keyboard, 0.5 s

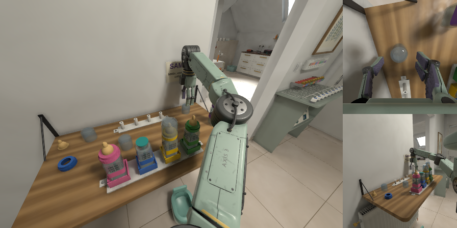R 90 318 607, -1 100 -1, 29 -1 -96, 79. Base. Camera 407, 0 57 82, 100 0 0

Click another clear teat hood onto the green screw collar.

> f14 w2 x3
